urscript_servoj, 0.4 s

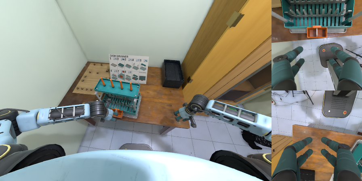R joints 33 75 -68 121 -121 69 134, 333 -299 209, 0 0 -100, -9 100 0, 22, tips 19 -19 131, 19 19 131, -19 19 131, -19 -19 131. L joints 43 61 -86 129 37 -74 154, 330 189 207, 19 0 -98, -19 -98 -4, 70, tips 19 43 131, 19 -43 131, -19 -42 131, -19 43 131. Torso joints 860. Base. Camera 124 2 829, 57 2 -82, 3 -100 0
servoj([0.5702, 1.3082, -1.1901, 2.1160, -2.1077, 1.2001, 2.3445]) # right
rq_move(205) # right
set_thumb([0.019, -0.019, 0.131]) # right
set_index([0.019, 0.019, 0.131]) # right
set_middle([-0.019, 0.019, 0.131]) # right
set_ring([-0.019, -0.019, 0.131]) # right
servoj([0.7427, 1.0559, -1.4987, 2.2517, 0.6403, -1.2873, 2.6948]) # left
rq_move(96) # left
set_thumb([0.019, 0.043, 0.131]) # left
set_index([0.019, -0.043, 0.131]) # left
set_middle([-0.019, -0.042, 0.131]) # left
set_ring([-0.019, 0.043, 0.131]) # left
set_torso([0.860])
set_base([0.000, 0.000, 0.0000])

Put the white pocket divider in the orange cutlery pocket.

servoj([0.5695, 1.3057, -1.1911, 2.1130, -2.1098, 1.1991, 2.3445]) # right
set_thumb([0.019, -0.019, 0.130]) # right
set_index([0.019, 0.020, 0.131]) # right
set_ring([-0.019, -0.020, 0.131]) # right
servoj([0.7815, 1.1202, -1.5038, 2.3696, 0.6718, -1.3380, 2.7241]) # left
rq_move(94) # left
set_middle([-0.019, -0.043, 0.131]) # left
set_torso([0.861])
